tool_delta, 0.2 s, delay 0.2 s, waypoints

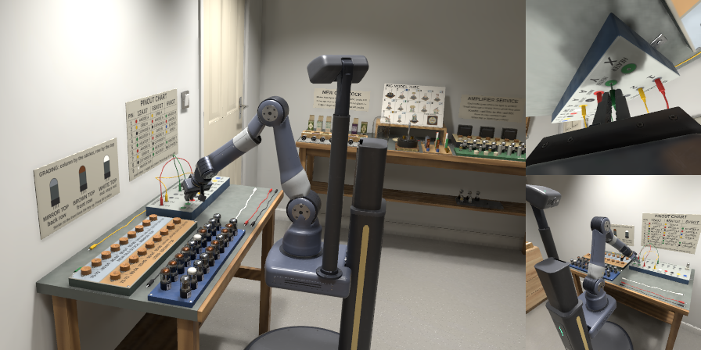R -280 688 1901, -40 73 55, -81 0 -59, 10. Base. Camera 767, 1 29 96, 100 -3 0

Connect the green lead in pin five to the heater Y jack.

R507500507500501500490 B500500500
